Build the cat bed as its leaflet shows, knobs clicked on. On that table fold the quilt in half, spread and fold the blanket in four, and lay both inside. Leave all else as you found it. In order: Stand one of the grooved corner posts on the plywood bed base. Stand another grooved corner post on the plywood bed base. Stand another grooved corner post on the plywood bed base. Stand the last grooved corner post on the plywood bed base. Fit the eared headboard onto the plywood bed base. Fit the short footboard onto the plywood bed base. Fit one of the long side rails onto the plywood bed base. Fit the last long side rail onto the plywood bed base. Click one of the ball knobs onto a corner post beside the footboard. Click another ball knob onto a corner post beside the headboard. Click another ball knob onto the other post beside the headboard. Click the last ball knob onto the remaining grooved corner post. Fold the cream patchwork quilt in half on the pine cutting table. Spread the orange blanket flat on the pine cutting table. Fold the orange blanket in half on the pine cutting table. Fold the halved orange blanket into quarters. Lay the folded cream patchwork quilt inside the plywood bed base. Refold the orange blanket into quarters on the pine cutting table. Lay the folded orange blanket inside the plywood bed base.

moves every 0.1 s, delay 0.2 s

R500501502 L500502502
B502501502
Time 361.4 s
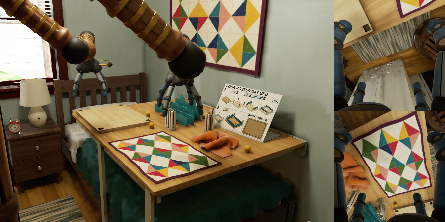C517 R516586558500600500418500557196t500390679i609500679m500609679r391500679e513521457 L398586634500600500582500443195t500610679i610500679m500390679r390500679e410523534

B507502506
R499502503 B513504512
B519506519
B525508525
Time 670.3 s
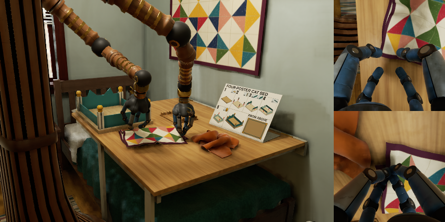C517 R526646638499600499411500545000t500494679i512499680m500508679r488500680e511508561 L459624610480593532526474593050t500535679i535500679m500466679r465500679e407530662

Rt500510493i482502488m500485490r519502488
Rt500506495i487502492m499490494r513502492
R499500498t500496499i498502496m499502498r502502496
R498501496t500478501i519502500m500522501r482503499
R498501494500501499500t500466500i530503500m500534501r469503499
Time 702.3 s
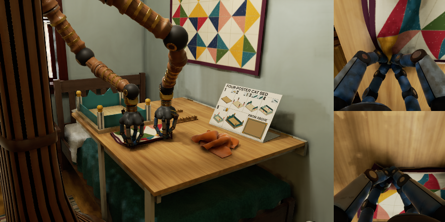C517 R502651638500600500403500523007t500496679i510503684m499522678r488498676e509512561 L456651609500600500523500597008t500517675i518501678m500489678r488505679e381545672

R503504502 L502504502
R501503501 L501503502
hold
hold
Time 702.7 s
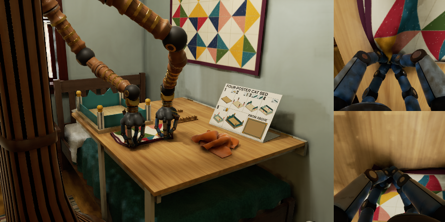C517 R503653638499600500403499523007t500496679i510503684m499522678r488498676e508513562 L458653610500600500523500597008t500517675i517501678m500489678r488505679e382544671

hold
R501500500t500519486i459497473m501471481r526502482 L498502499t500487491i470499480m500528479r530495478
R502500500t500496496i486497489m501492492r502502494 L498502498t500505498i493499492m500503492r505495491
R502501500t500468501i520497497m501517500r474502502 L498501497t500522503i521499500m500473501r473495501
R502501500t500459501i536498497m501526501r466502503 L498501497t500529504i530499501m500468501r471495500
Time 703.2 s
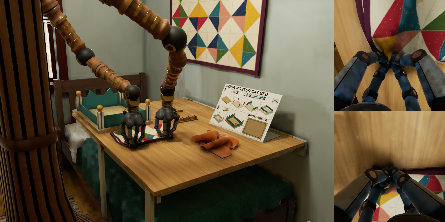C517 R504653638500600500403500523008t500495679i510502684m499522678r488498676e508513562 L458653610500600500523500597008t500517675i518501678m500489678r488505679e382545671

R502500500t500467503i543500496m500529503r462503504e502496504 L498501497t500530504i533500503m500462503r462496502
R501500500t500483500i528500499m500518502 L498501498i521500502m500479501r479499501
R501501500i512500499m500511501r484501501 L498501498t500511501i512500501m500491501r490500501
R500501500i502500500 L498501498t500506500i507500500r499501500
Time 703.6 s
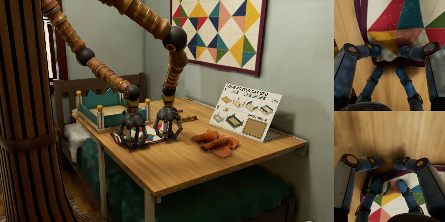C517 R505653638500600500403500523072t500456680i543500679m500547678r454500678e508512562 L458653609500600499523501597073t500548679i546500678m500455678r455500678e382545670

R500500499 L498501497t500498499i498499499m500504499r504500499
R501501499r498499500 Lt500490498i487499498m500512497r512500497
R501501500m501501500r500499500 L498501498t500483496i477499494m500520493r520500494
R501501500m501500501r502499501 L498501497t500481494i474500491m500524490r524500491
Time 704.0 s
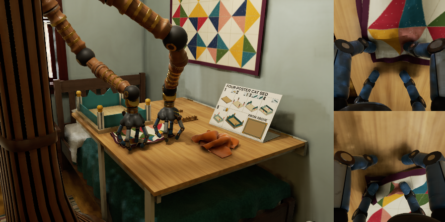C517 R506653638500600500403500523082t500452679i549500679m499553679r444501679e508512562 L457653608500600500523500597080t500552678i550500678m500453678r452500678e383545670

R502501499m501499500r503498501 L498501497t500489497i485500495m500514495r514500495
R502501499m501498501r503498501 L498501498t500497501i497500501m500502501r502500501
R502501499m500497500r504498500 L498501498t500515506i523500508m500476509r477500508
R502501500m500497500 L498500497
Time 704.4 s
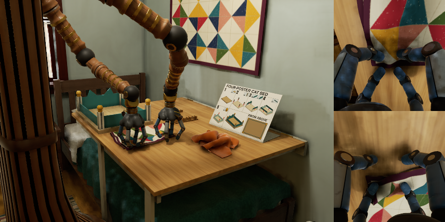C517 R507653638499600500403499523082t500452679i549500679m500553679r447500679e508512562 L457653607500600499523501597038t500533673i526500671m500475670r475500671e383545669

R502501500m500497500r503499500 L499500497t500512503
R501501499m500497499 L499501498t500507501i509500502
R501501499r502500500 L498502499t500506501i506500501m500498500
R502501500m500497499 L498501498i505500501
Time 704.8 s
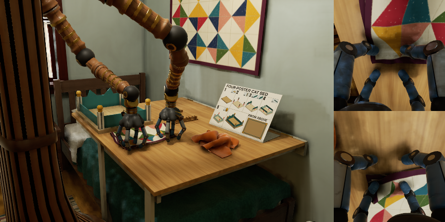C517 R508653638499600500403499523079t500452679i549500679m501551679r450499679e508512562 L457653605500600499523501597073t500546678i545500678m500453679r453500678e383545669

R502501500m499498500 L498501498i505500501
R501501500 L498501498i504499501
R501501499 L498501498i503499501
R501501499 L498502498i502499501
